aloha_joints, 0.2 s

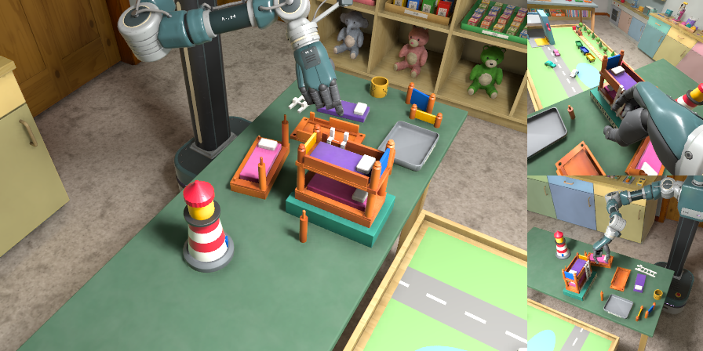R joints 53 63 -46 105 40 -80 93, 607 -334 189, 31 24 -92, 61 -79 0, 19, tips 15 22 124, 16 70 125, 7 44 74, -10 41 66, -22 39 60. Torso joints 628. Base. Camera 999 -1113 832, -43 56 -70, 81 58 -3
[0.916, 1.103, -0.804, 1.835, 0.706, -1.398, 1.631, 0.20, 0.015, 0.022, 0.124, 0.016, 0.070, 0.125, 0.007, 0.044, 0.074, -0.010, 0.041, 0.066, -0.022, 0.039, 0.060, 0.628, 0.000, 0.000, 0.000]

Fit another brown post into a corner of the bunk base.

[0.846, 1.022, -0.791, 1.769, 0.576, -1.252, 1.781, 0.24, 0.014, 0.021, 0.124, 0.015, 0.073, 0.126, 0.007, 0.044, 0.074, -0.010, 0.041, 0.066, -0.022, 0.039, 0.060, 0.628, 0.000, 0.000, 0.000]
